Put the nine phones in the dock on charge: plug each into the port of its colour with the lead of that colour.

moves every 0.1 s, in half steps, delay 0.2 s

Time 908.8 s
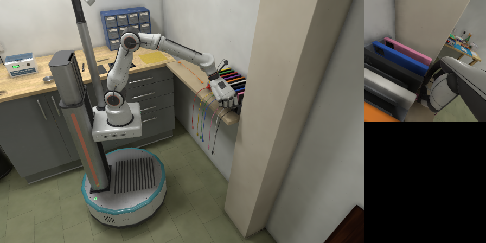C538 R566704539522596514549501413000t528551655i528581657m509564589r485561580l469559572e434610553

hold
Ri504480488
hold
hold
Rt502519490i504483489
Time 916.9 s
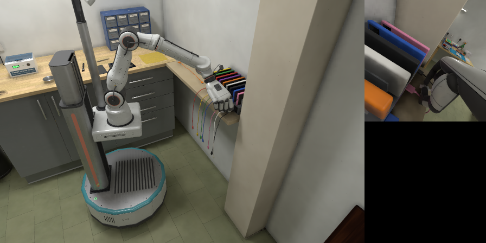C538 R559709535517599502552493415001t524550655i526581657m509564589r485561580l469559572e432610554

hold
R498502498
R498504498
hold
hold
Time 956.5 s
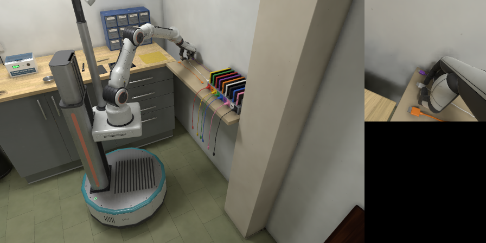C538 R507707711498599516591495541001t525549655i526580656m509563592r486559582l469559574e428621597

R498506498506500505500
R500504498
R498502498502500500500
R500502496t500504498i500497500r500501499
hold
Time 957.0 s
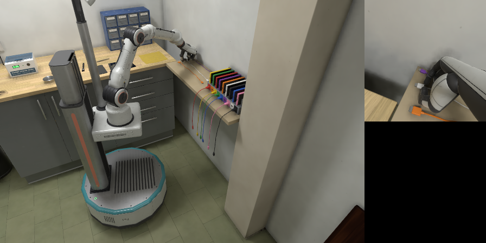C538 R507710712492597522591498541000t525550655i526580656m509563592r486559582l469559574e429621596

hold
R498498498i501495498
hold
hold
hold
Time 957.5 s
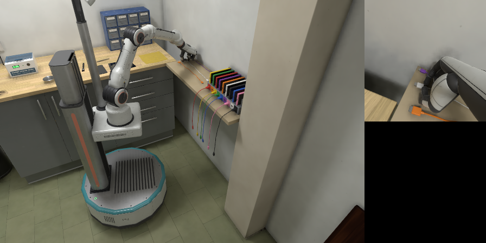C538 R507710711492597522591498541000t525551654i526580658m509563592r486560581l469559574e429621596

hold
R498500498
hold
hold
hold
hold
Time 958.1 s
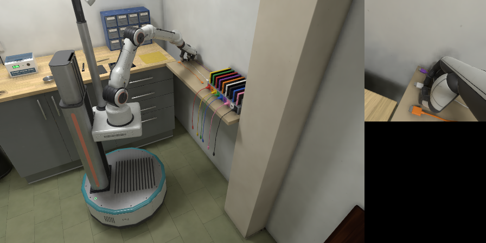C538 R507710711492597522591498541000t525551654i526580657m509563592r486560581l469559574e429621596

hold
R500500498
hold
Rt501505499m500500499
Rt501506498i501495498r500501499
Ri501494497m500500498l500501499
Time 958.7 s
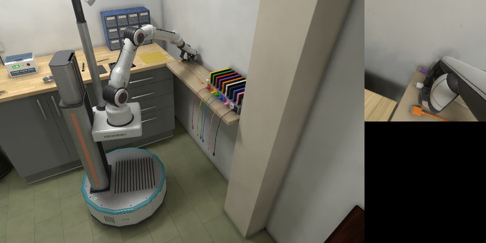C538 R507711711492597522591498541000t525550654i526580657m509563592r486560581l469559574e429621596

Rt501505498i501495498
Rt500502499i500498499m500500501l501500500
Rt500499500i500501500r500499501l500499501
Rt500498500i500502500m500500501
R498498498t500497500i500503500
Rt500497500i500503500
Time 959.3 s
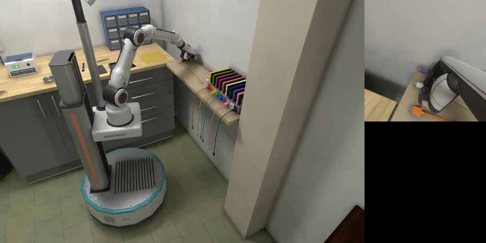C538 R507711711492597522591498541000t525551655i526580657m509563591r486561581l469559573e429621596

Rt500494500i499508500m500499505r500499503l501500502
Rt500492500i499509499m500499508l502496504
Rt500495500m499500509r500498509l502497505
Rm499500508l500499503
Rm500499506r500499506l500500503
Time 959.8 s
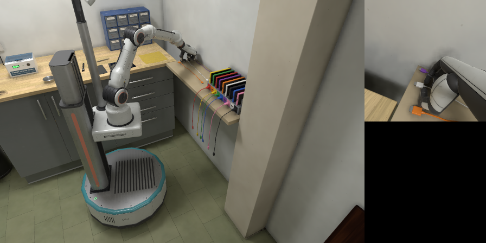C538 R507711711492597522591498541010t525544655i525588657m509562596r486559584l469557576e429621596

Rm500500503r500500503l500500502
Rm500500502r500500503l501500502
Rl501500502
R498496498l501500503
Rm500500501
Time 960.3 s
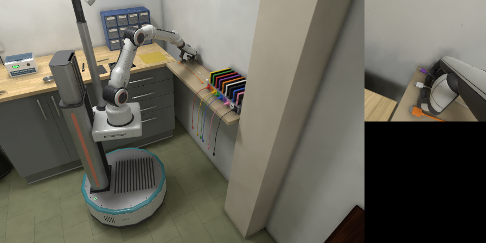C538 R507711711492597522591498541014t525542655i525591656m509562604r486557593l470556581e429621596

R498494498l500500502
hold
hold
R498494498
R496490498498498498500
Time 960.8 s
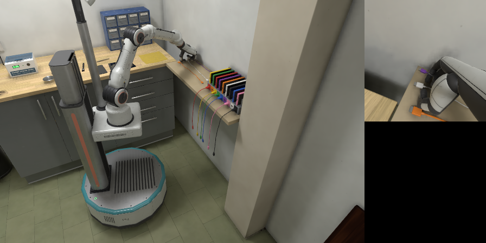C538 R507710712492597522591498541013t525542655i525592656m509562605r486557594l470555584e429621596

R490484503498496496500
R484480505496492494500
R483480507494490495500
R481480510494490495500
R483486507496492494500
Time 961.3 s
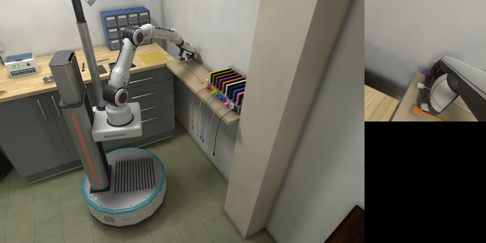C538 R505707712494598519589496545013t525542655i525592656m509562605r486557594l470555584e428621596

R486490505496494494500
hold
hold
hold
R498496498
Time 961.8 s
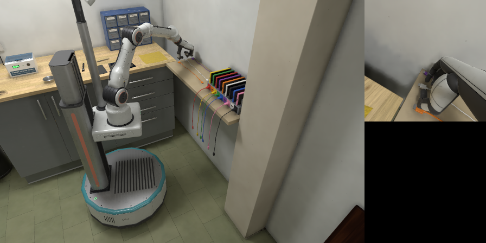C538 R502705714497599515587495550013t525542655i525592656m509562605r486557594l470555584e427620597

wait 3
R502502498
R506506498t500503499i500497499m500500499r500500499l500500499
R512512497500502500500t500502500i500498500m500500501r499500500l500500501
R514512497502504500500i500498499m500500499l501500500
R510512497t500504499i500496499m500500497r500500497l501501498
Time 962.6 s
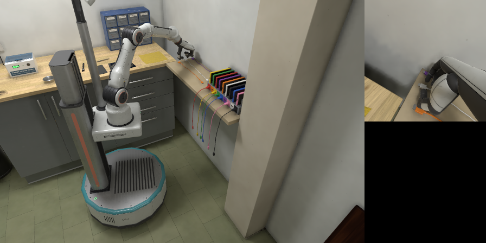C538 R503706714497599515587495550012t525543654i525590656m509562605r486557593l470555584e427621597

R506512498t500499500i500499500m500501500r501500500l501500500
R502510498t500502499i500497499m500500499r500500499l500500499
R500506498t500499501i500501501m500500503r500500502l500499502
R498502498t500502500i500498500m500500501r499500500l500500501
Rt500500501i500501501m500500502r500500501
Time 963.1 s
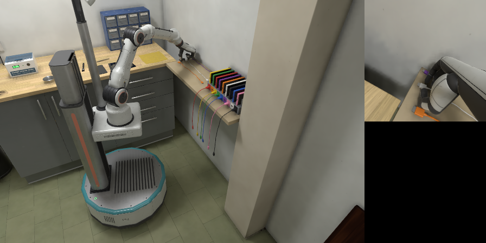C538 R505710714497599516587495548009t525545654i525588656m509562604r486557593l470556583e428622598

hold
hold
Rt499505500i500495500
hold
Rt500504500
Rt501503500i501495500
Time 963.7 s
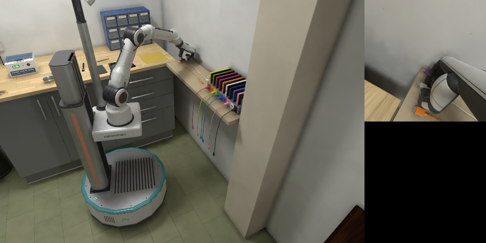C538 R505710714497599516587494548005t524548655i525587657m509561605r486557594l470555584e429622598

Ri501495500
Rt500498500i500498500
Rt500501498i500498498m500500499r500500499l500500499
Rt500503498i500498498m500500496r500500496l500501497
R500496498t501505498i501495498m500499495l501500496
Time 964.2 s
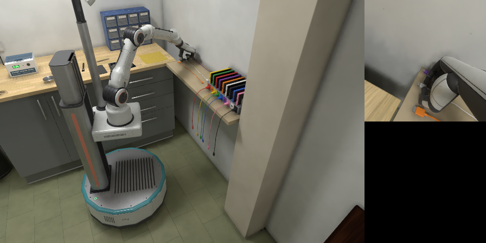C538 R505710714497599516587494548001t524550655i526582657m509561605r486557594l470555584e428622598

R500494498m500500495r500500496l501501496
R500490498i501496499m500500495r500500496l501501496
R498482498m500500495r500500496
R498480496m500500496r500501496l500501497
R498486498t500504499m500500496r500501496l500501497
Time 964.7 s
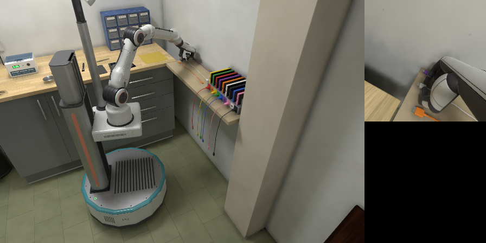C538 R505709714497599516587494548000t525550654i526581657m509561598r486557588l470557579e429622598

hold
R498496498i500496498m500501497r500501497l500501498
hold
Rm500502498r499502498
hold
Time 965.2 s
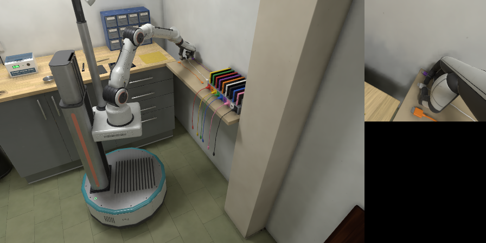C538 R505707714497599516587495548000t524550655i526581657m509562593r486558583l469558575e428622598

R500500498500500502500t501505498l501500499
R500502498502500504500m500500499r500501499
R502506498502500506500r500501498l500500499
R500508496503500508500m500500498
R500508498502500506500
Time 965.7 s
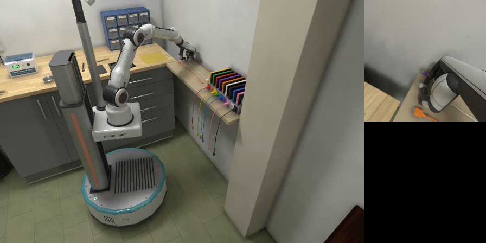C538 R505708714495598517588496548001t525550655i526581657m509563591r486560581l469559574e429622598

R498504498
R498502498
R498502496
hold
hold
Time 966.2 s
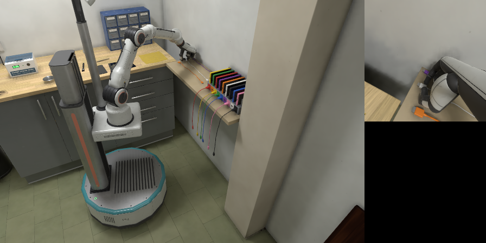C538 R505710714492598518588498548001t525550655i526581657m509564589r486560580l469559573e430623598

hold
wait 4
R498500498
hold
hold
hold
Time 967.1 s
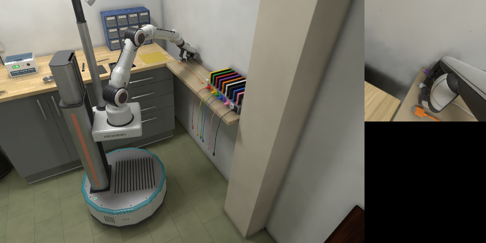C538 R505710714492598518588498548001t525550655i526581657m509564589r486560580l469559573e430623598

hold
R500500498
hold
Rt500505497i501495498r500501499l501501499
Rt500506497i501494497
Rt500507497
R498500498t500509496i501493496
Rt501510495i502491496
R498496498t501511495
R498494498
R498488498t500509496i501492496
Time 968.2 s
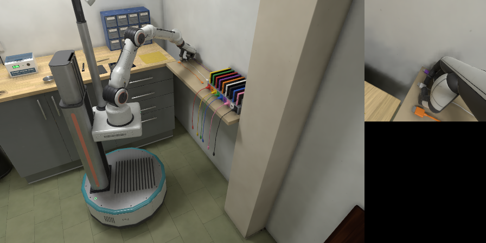C538 R505711714492598518588498548001t525550655i526581657m509564589r486561579l469560572e430623598

R500484498t500506497i500495497m500501499
R500480498t500505498i500496498
R498482498
R498488498
Rm500500501
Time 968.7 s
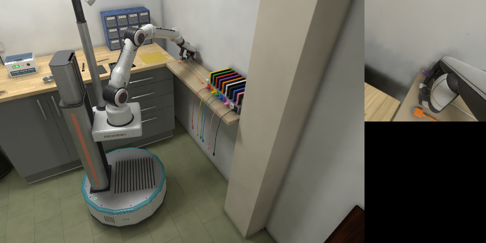C538 R505708714492598518588498548001t524550655i526581657m509564588r486561579l469560572e430622598

hold
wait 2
R498494498
R498490498
R498482496
R498476494500502500500
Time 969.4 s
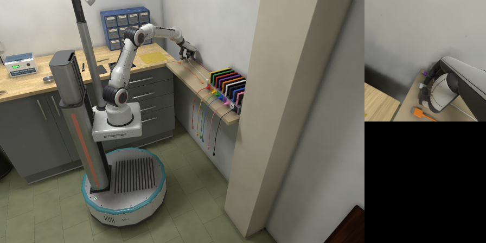C538 R505706714492598518588498548001t524550655i526581657m509564589r486561579l469560572e429622598

R499464490500504500500
R499452486500506500500
R498438480500508500500
R498428476498510500500
R500416472498512498500t501506497i501495497
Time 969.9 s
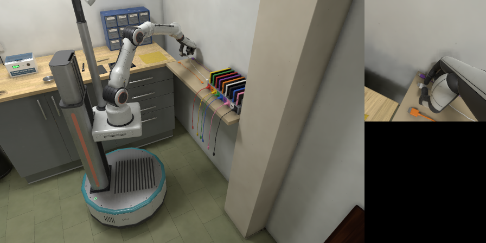C538 R505698712493598518589498545001t524550655i526581657m509564589r486561579l469560572e428620596

R499404468498514498500t501507497i501494497
R499392464498516498500t501508496i501493496
R501382460496518498500t502509496i502492496
R500376456496518498500t502510495i502491495
R500374452496520498500
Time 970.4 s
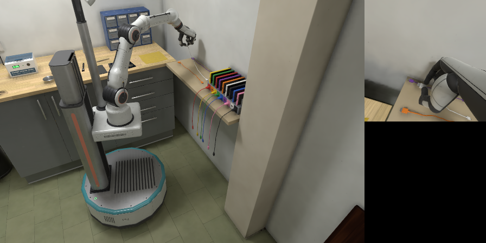C538 R506673704497598518595497532001t524550655i526581657m509564589r486561579l469560572e424616590

R502372448496522498500t501511495i501490495
R502378448496522498500
R501386444496522498500
R501396436496524498500
R502410428496524498500
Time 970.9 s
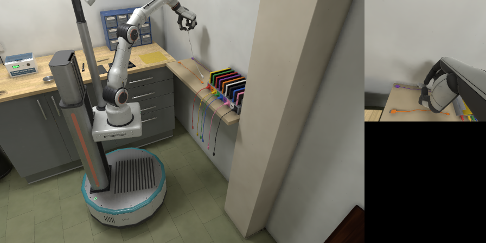C538 R507640691502598517599496513001t524550655i526581657m509565589r486561579l469560572e422614588

R501420420496524498500
R503432411496526500500
R502446405496526500500
R502460398496526500500
R501470388496528500500
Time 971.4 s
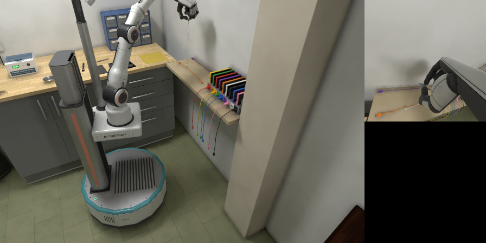C538 R509618670507599515599494489001t524550655i526581657m509565589r486561579l469560572e423614588

R500482380496530500500
R502492373496530500500
R502496373498530500500
R501496369498530500500
R502498371496530500500
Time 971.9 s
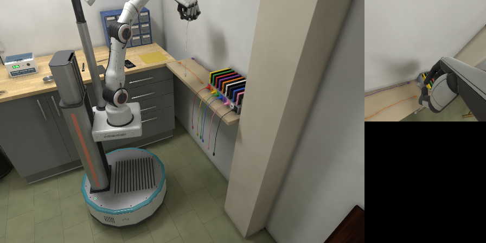C538 R510613640511599512593494464001t524550655i526581657m509565589r486561579l469560572e416608573

R504500373496530500500
R506506375496530502500
R508510377496528502500
R512520383496526500500
R517528386498524500500
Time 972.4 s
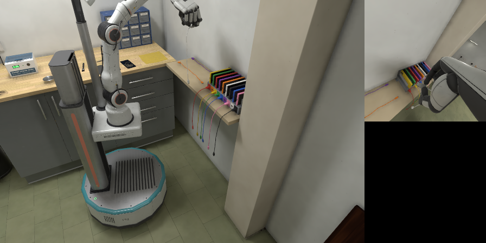C538 R512613607514599510580495440001t524550655i526581657m509565589r486561579l469560572e407604559

R521538394498524500500
R524546398498522500500
R528558403498518500500
R532566405498516498500
R537576413500514498500
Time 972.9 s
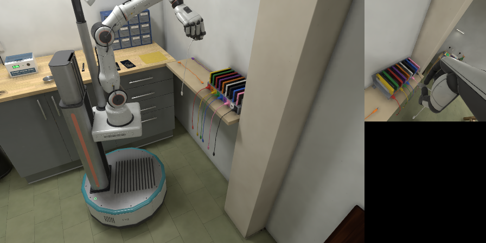C538 R518623579515599507566495425001t524550655i526581657m509565589r486561579l469560572e399603552

R540580419500512498500
R542588422500512498500
R542594424500510498500
R544594424500510498500
R544592426500510498500
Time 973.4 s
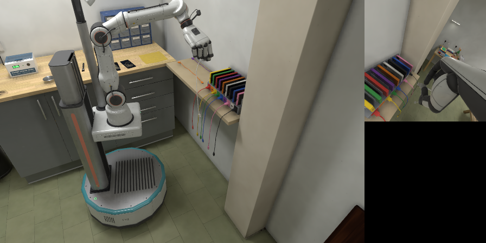C538 R529644557516598507558496418001t524550655i526581657m509565589r486561579l469560572e397603552

R543592432500510498500
R539588441500508498500
R540584449500508498500
R541582457500506498500
R539580467500506498500
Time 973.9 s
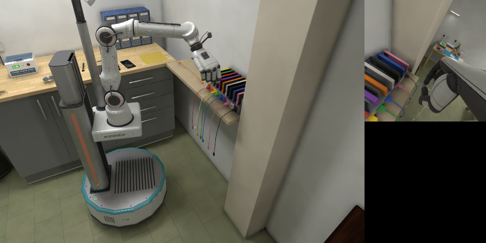C538 R541668540517598507551498414001t524550655i526581657m509565589r486561579l469560572e405604553

R536576475
R535570483500504496500
R531562491
R526554500
R522548504
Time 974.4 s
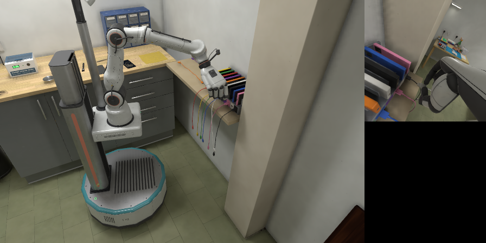C538 R551688533518598508548498412001t524550655i526581657m509565589r486561579l469560572e418605552

R519538507
R517532507t502510495i502491496m500500499
R512524505t501509496i501492497
R508518503t501505497i501495498
R506510502
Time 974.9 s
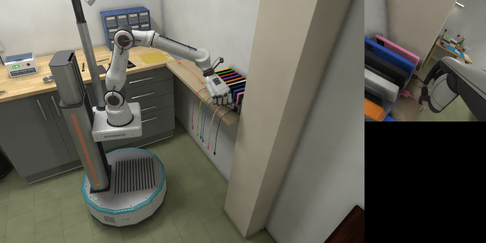C538 R557699534518598507548498412001t524550655i526581657m509565589r486561579l469560572e426608553

R504506502
Rm500500501
hold
hold
hold
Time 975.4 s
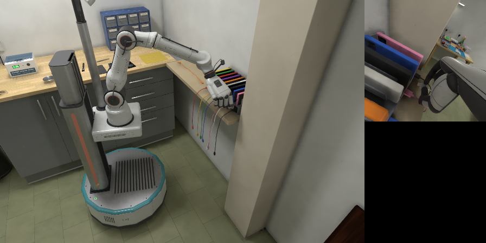C538 R559702535518598507548498412001t524550655i526581658m509564589r486561579l469560572e429609553

hold
hold
hold
hold
hold
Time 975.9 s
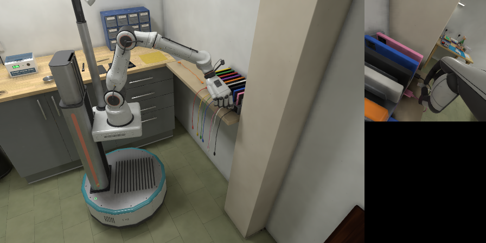C538 R559702535519598507548498412001t524550655i526581658m509564589r486561579l469560572e429609553

hold
hold
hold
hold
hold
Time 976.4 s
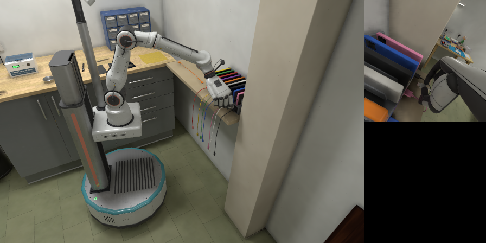C538 R559702535519598507548498412001t524550655i526581658m509564589r486561579l469560572e429609553

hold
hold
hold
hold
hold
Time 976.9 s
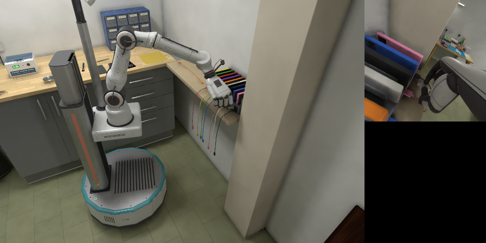C538 R559702535519598507548498412001t524550655i526581658m509564589r486561579l469560572e429609553

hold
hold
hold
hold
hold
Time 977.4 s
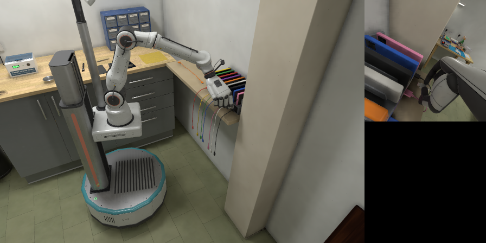C538 R559702535519598507548498412001t524550655i526581658m509564589r486561579l469560572e429609553

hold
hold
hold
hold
R498502500t501506498i501494496m500499500
R498506500500502500500t501508497i502491495
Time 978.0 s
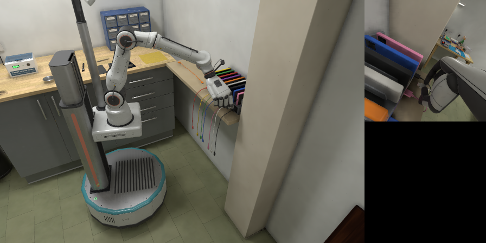C538 R559702535519598507548498412001t524550655i526581658m509564589r486561579l469560572e429609553

R500512500t501509497
R502514500502502498500
R502516502
R500516502502502498500
R500514502
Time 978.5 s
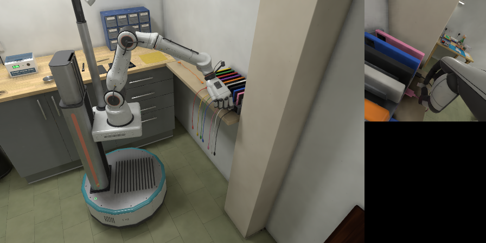C538 R559705535519598508546498411001t525550656i526581657m509564589r486561579l469560572e430609553

R500512500500500498500
R500510498500500498500
R498508500
hold
R498504498t501512495i501490495
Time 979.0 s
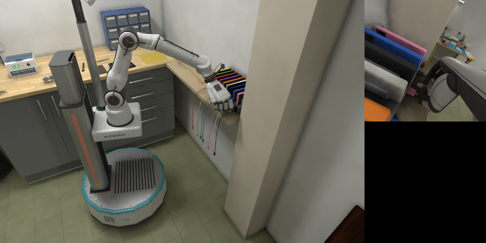C538 R560709536521598508546498411001t525550656i526581657m509564589r486561579l469560572e432610553

R498504498t501514494i501488494
Rt501515493i502486493
Rt502517491i503485492
Rt502519490i503483491
Rt502520489i504482490
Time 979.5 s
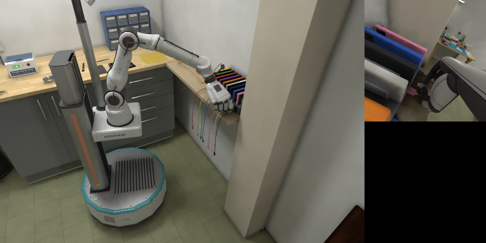C538 R560709536521597508546498411001t525550656i526581657m509564589r486561579l469560572e432610553

hold
hold
hold
hold
hold
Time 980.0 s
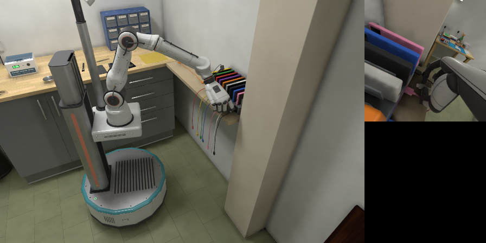C538 R558710534521597508544498410000t522551655i535579657m509564589r486561579l469560572e431609553

hold
hold
hold
hold
hold
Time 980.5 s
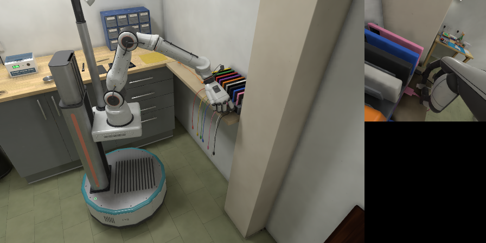C538 R559710534521597508543498410000t522551655i535579657m509564589r486561579l469560572e431609553

hold
hold
hold
hold
hold
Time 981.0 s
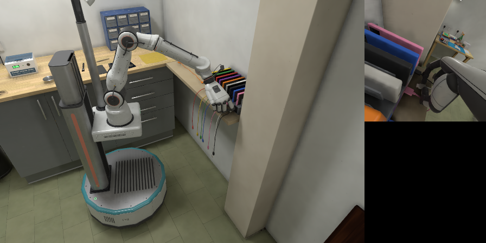C538 R559710534521597508543498410000t522551655i535579657m509564589r486561579l469560572e431609553

hold
hold
hold
R507498507t505518491i494485491
R502498506t504516492i493487492
